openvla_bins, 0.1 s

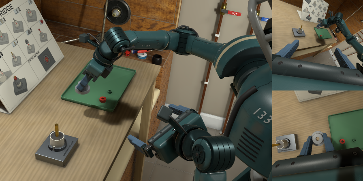R -171 -23 1288, -55 60 58, 25 -54 80, 32. L 40 76 891, -47 -17 86, 77 -55 31, 110. Base. Camera 870, 9 -82 -57

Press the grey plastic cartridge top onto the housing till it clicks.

127 136 111 129 124 126 46 128 128 128 128 128 128 255 128 128 128
